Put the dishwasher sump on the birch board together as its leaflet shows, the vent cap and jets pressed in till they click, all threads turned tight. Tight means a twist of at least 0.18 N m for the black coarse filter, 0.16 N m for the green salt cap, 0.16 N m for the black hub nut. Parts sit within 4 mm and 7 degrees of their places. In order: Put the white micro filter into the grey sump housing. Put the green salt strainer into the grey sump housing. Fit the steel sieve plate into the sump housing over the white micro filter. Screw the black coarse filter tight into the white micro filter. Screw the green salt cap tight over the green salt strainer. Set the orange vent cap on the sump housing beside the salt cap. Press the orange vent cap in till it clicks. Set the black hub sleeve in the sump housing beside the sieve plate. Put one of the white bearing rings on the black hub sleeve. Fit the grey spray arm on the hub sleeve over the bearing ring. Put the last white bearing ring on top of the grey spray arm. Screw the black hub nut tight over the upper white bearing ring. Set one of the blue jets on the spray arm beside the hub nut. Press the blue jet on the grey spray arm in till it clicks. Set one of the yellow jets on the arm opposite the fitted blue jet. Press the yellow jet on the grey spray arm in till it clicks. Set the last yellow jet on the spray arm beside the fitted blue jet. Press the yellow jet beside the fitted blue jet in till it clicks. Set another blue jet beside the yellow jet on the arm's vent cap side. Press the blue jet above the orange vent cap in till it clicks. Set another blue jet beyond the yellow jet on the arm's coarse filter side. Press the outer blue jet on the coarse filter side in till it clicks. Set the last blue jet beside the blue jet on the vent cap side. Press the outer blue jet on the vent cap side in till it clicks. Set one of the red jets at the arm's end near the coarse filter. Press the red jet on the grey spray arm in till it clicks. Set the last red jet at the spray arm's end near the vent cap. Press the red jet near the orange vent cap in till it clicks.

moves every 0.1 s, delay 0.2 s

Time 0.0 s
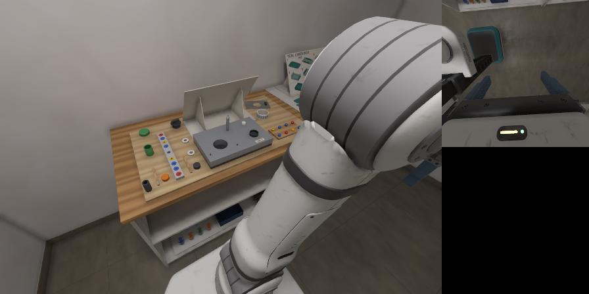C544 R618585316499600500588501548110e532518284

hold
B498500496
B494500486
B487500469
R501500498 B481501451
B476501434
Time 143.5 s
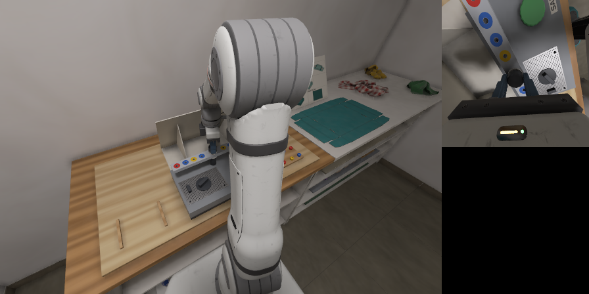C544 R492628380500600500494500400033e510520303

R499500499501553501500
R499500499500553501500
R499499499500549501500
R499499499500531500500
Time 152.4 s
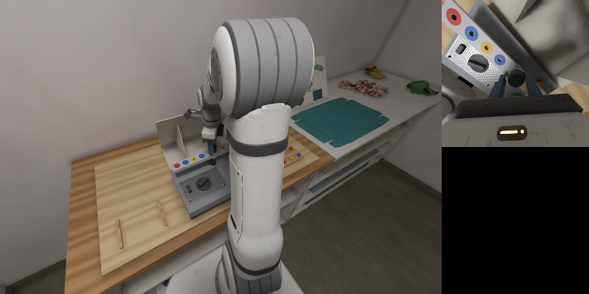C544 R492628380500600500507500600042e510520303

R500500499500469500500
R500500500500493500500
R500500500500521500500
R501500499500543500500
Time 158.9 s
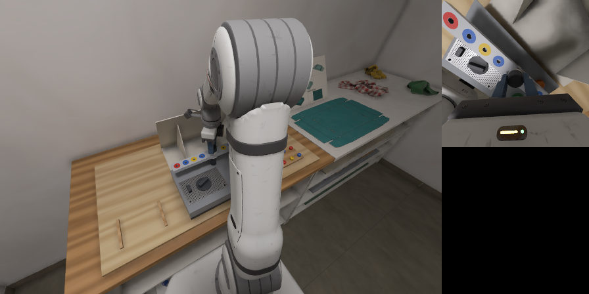C544 R492628380500600500540500592033e510520304

R501500498499555501500
R500500498499555501500
R500500497499555501500
R500500497499555501500
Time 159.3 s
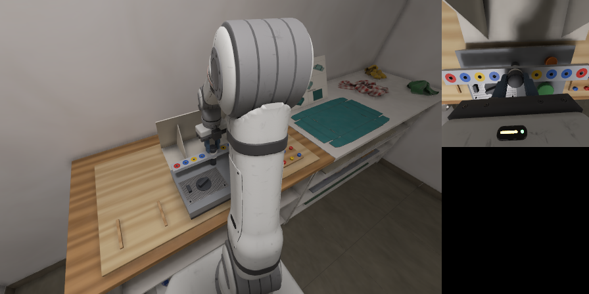C544 R492628380500600500590500544033e510520303

R500500497499555501500
R499500497500555502500
R499500497500555502500
R499500498500555502500
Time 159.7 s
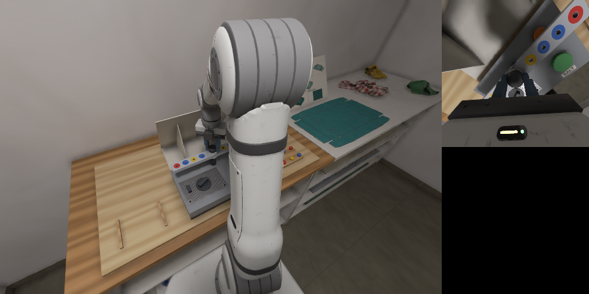C544 R492628380501600500590499457033e510520303

R499500498500555502500
R499500498500555502500
R499500498500555502500
R498500498501555501500
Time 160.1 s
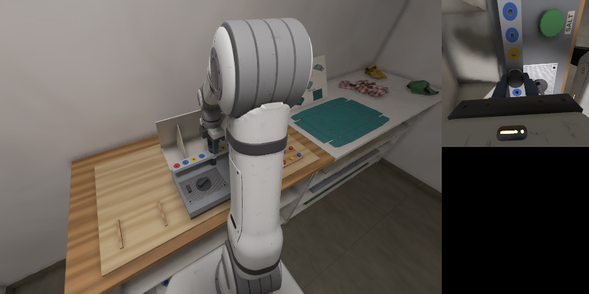C544 R492628380501600500532500405033e510520304

R498500499501555501500
R500500499500556501500
R501500498500553501500
R501500498500535500500
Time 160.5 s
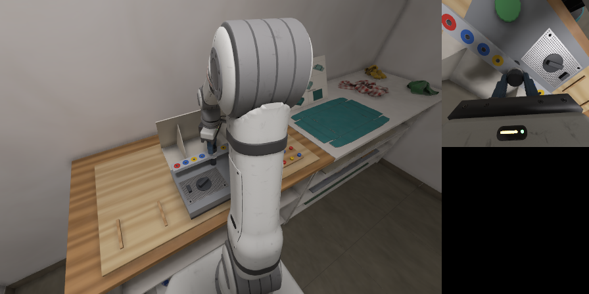C544 R491629380500600500465500406034e510520304

hold
R500500498500505500500
hold
R500500498500502500511
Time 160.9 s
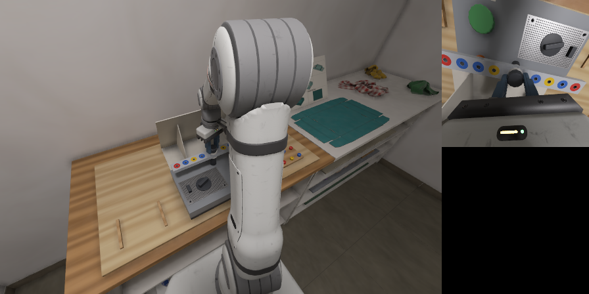C544 R492629380500600500432500427033e510520303

hold
hold
R500499500500502500500
hold
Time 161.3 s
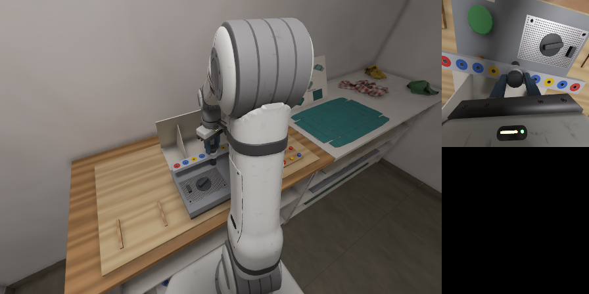C544 R492629380500600500431500428044e510520304

hold
hold
R500487500
R501474500500499500490
R507470499500497500500
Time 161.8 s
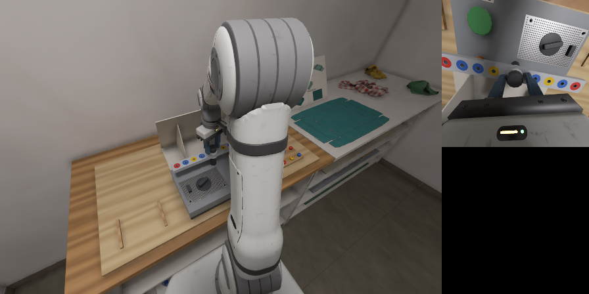C544 R492628380500600500430500428044e510520304

R515477500500495500500
R528491502500490500500
R539506503500485500500
R546515503500483499500
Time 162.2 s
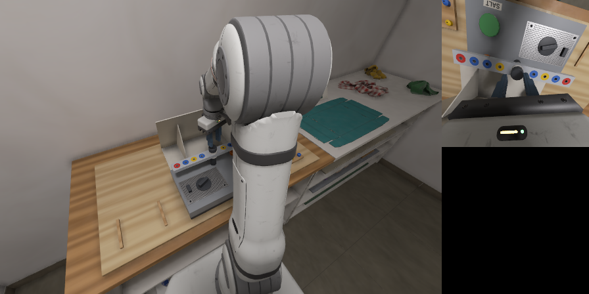C544 R495618380500600500433500426034e512518298

R548519503500482499500
R549521503500481499500
R549521503500481499500
R549521503500481499500
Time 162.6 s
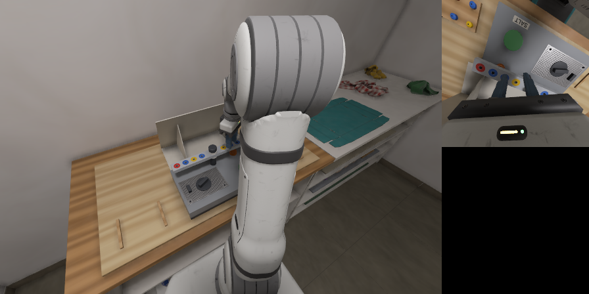C544 R516624381500600500456500410034e517519301

R549521503500482499500
R549521503500482499500
R549520504500481499500
R549520504500481499500
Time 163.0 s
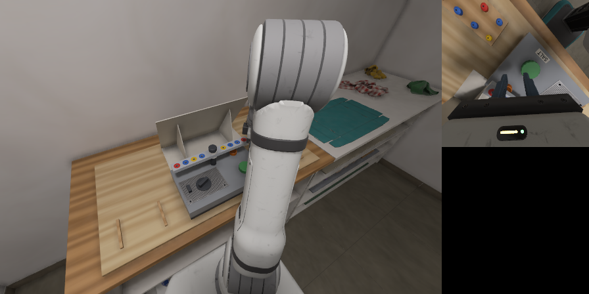C544 R537633382500600500483500402034e523521309

R548521503500481499500
R541522502500483499500
R531522502500485499500
R518519501500489499500
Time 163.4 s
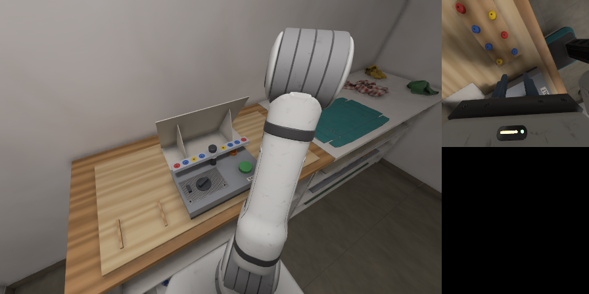C544 R557642384499600500511500401034e532526317

R508514501500493500500
R502508500500496500500
R501505500
R500504500500499499500
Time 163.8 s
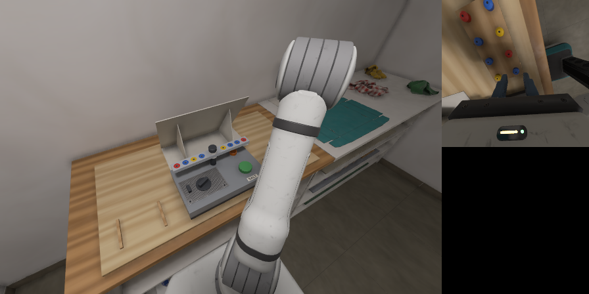C544 R564649384499600500524500403034e536528321

R500502500500499500500
R500501500
hold
hold
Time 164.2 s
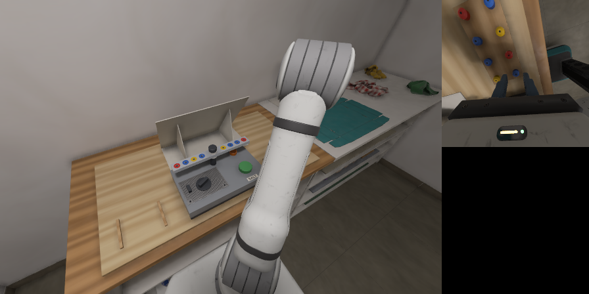C544 R564651384500600500527500404034e536529322

hold
hold
R499502500500495500500
R499505499500491500500
R499508499500487499500
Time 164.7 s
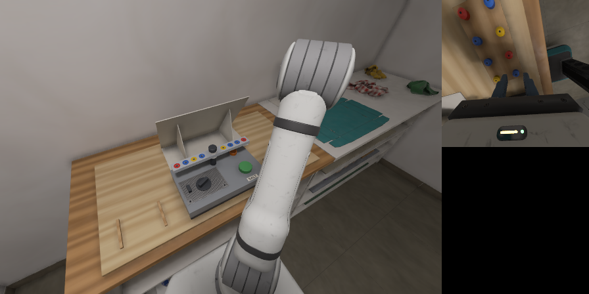C544 R564651384500600500529500404034e536529322

R499509499501485499500
R498509499501487500500
R499508499500491500500
R500510500500495500500
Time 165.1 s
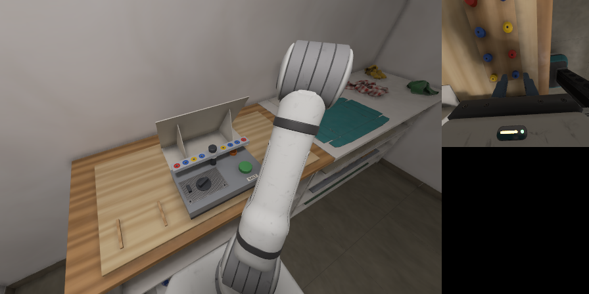C544 R564654384500600501546500411034e537530323

R500513500500498500474
R500510500
hold
hold
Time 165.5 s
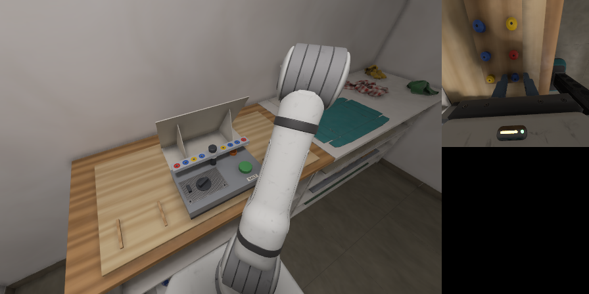C544 R564659384500600501552500414033e538531326

hold
R500500500
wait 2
R499490500
R496480499
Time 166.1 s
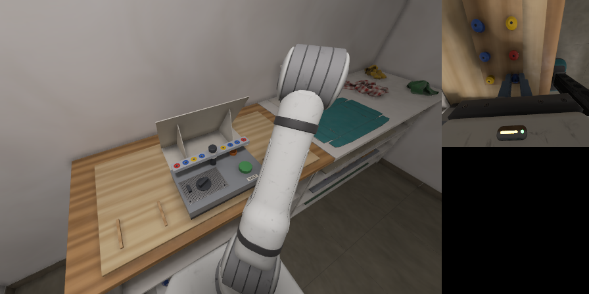C544 R564660384500600501552501414017e538532327

R485477498
R473479498500499500500
R462478498500497500500
R455475497499497501500
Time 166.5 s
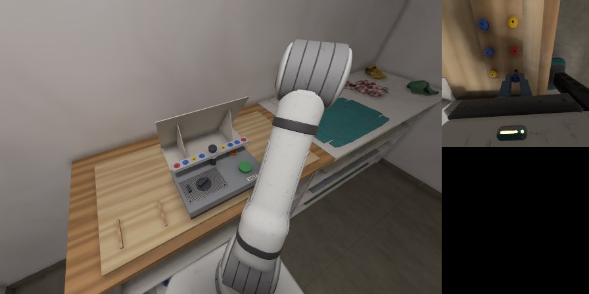C544 R561653383500600501552501414017e535529323

R452474496500497501500
R452475496500497501500
R452475494
R452476493499499501500
